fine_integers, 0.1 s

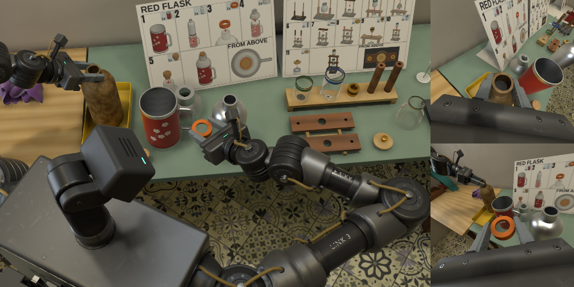R 451 7 280, 37 82 -43, 91 -41 0, 49. L 514 378 230, 70 -35 -62, -45 -89 0, 39. Base. Camera -149 -326 1320, 47 23 -85, 44 -90 0
45116,723,28034,-18944,-12326,-11927,4887,51445,37778,22996,25828,-6137,12601,3870,0,0,0

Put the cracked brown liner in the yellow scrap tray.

45104,700,28036,-18942,-12322,-11929,3930,51440,37784,22902,25825,-6149,12603,6770,3,0,-4
